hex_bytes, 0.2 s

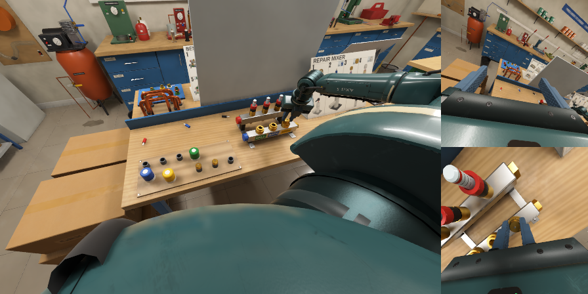R 310 429 542, 6 95 30, 99 0 -17, 23. L -375 9 119, -16 23 96, 94 -26 22, 110. Base. Head -35 50. Camera 519, 0 76 65, 100 0 0

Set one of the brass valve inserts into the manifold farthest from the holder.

8137FD7DE80280A800FF4800800800800800800000800800800800800
